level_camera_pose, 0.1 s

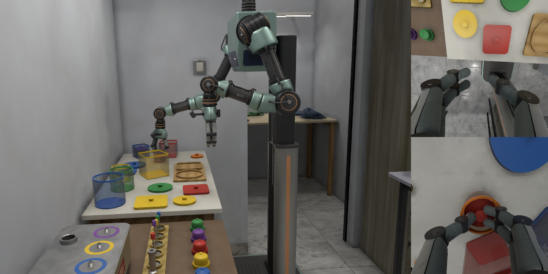R -279 470 2014, -6 100 2, -90 -6 42, 11, tips 0 -14 143, 12 15 146, -12 14 146. L 13 291 1427, 0 100 0, -7 0 100, 31, tips 0 24 146, 12 -23 147, -12 -23 147. Base. Camera 1323, -1 19 98, 100 3 0
R430617754494600502410494542011t500500500i500500500m500500500 L503573607500600500493500600031t500500500i500500500m500500500 B500500500

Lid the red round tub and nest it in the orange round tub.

R430617754494600502410494542015t500498500i500503500m500502500 Lt500501501
